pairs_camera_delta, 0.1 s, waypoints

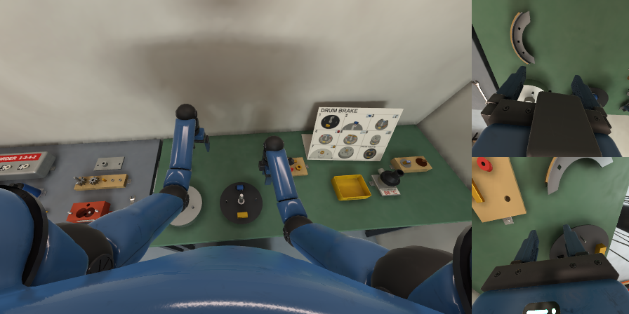R 149 100 865, 1 66 75, 10 75 -66, 50. L -187 -45 863, 0 53 85, 100 5 -3, 94. Base. Camera 1747, 0 -53 -85

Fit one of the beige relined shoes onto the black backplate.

R: position x=+33 y=+11 z=+2 rotation rx=+4.0 ry=+17.2 rz=+21.1 | L: position x=+0 y=+1 z=+0 | base forward=+0 left=+0 turn_left=+0.0
